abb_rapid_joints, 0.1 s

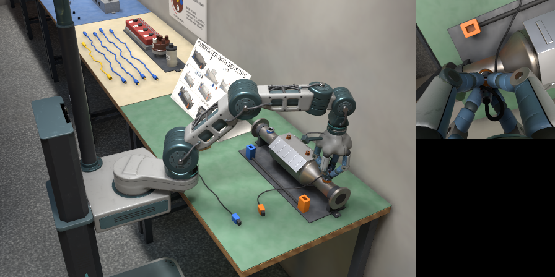R joints 35 -12 38 61 0 81 -52, 638 -282 140, 0 0 -100, 87 49 0, 13, tips 0 -16 158, 16 0 157, 0 16 158, -15 0 157. Torso joints 577. Base. Camera -210 -1246 1118, 33 75 -57, 92 -40 0
MoveAbsJ [34.6,-11.6,38.5,60.6,-0.4,81.0,-52.3], vmax, fine, tool0;
g_MoveTo 13.0;
Set_thumb [0.0,-15.9,158.0];
Set_index [16.0,0.0,157.2];
Set_middle [0.0,16.1,157.6];
Set_ring [-15.0,0.0,157.4];
Set_torso [577.1];
Set_base [0.0,0.0,0.0];

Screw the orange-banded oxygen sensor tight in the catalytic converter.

MoveAbsJ [31.2,-7.0,38.0,61.5,-0.6,80.6,-27.2], vmax, fine, tool0;
g_MoveTo 0.0;
Set_thumb [0.0,-5.5,153.2];
Set_index [3.9,0.0,150.8];
Set_middle [0.0,2.3,150.5];
Set_ring [-1.6,0.0,150.5];
